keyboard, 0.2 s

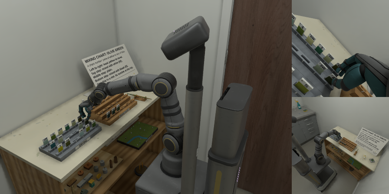R -336 658 1054, -10 99 6, -85 -11 51, 17, tips 12 25 104, 18 54 105, 4 54 105. Base. Camera 1535, -1 46 89, 100 3 0

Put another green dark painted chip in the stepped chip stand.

> f12
